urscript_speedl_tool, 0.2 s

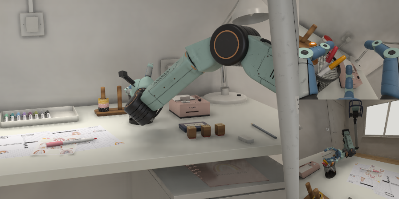R -14 282 1632, 7 -15 99, 95 -29 -12, 74, tips 0 -45 147, 39 23 147, -39 22 147. Camera 423, -1 21 98, 100 2 0

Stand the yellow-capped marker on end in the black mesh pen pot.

speedl(in_tool([0.065, 0.020, 0.006, 0.00, 0.00, 0.00]), a=5)
rq_move(122)
set_thumb([0.000, 0.000, 0.000])
set_index([0.000, 0.000, 0.000])
set_middle([0.000, 0.000, 0.000])
